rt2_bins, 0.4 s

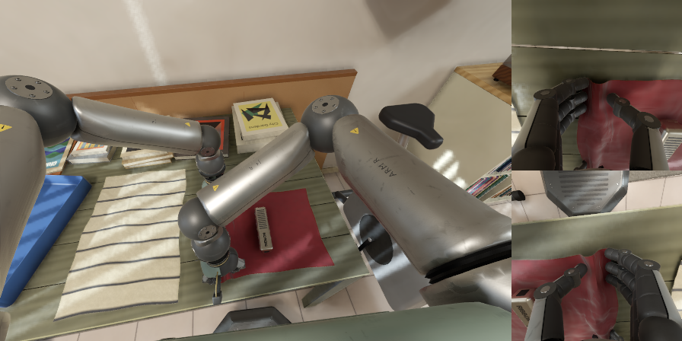R 311 57 18, 0 0 -100, -4 100 0, 27, tips 0 -24 145, 23 21 146, 0 21 146, -23 21 146. L 537 68 18, 1 1 -100, 3 -100 -1, 28, tips 0 24 145, 23 -21 147, 0 -22 146, -23 -23 146. Base. Camera 145 -21 663, 63 -6 -77, -10 -99 -1

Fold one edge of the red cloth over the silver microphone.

0 129 125 129 128 128 128 228 128 132 128 128 124 128 128 125 128 128 123 128 127 125 128 127 128 128 221 128 124 128 128 133 128 128 132 128 128 132 128 128 128 128
